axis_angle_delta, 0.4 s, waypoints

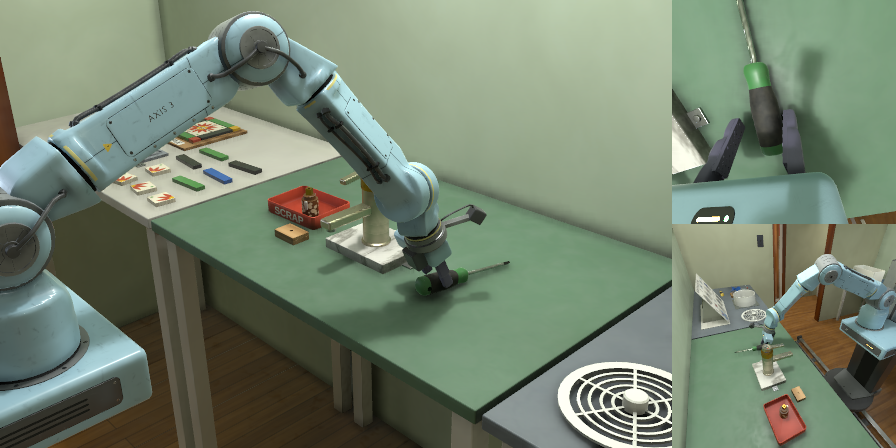R 702 -164 33, 40 -7 -92, -19 -98 -1, 47. Base. Camera -192 -950 680, 59 70 -42, 75 -66 -4

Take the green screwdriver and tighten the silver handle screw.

position: 0.4 0.2 -1.4; rotation: -0.42 -0.70 0.57 0.1
base: 0.0 0.0 0.0
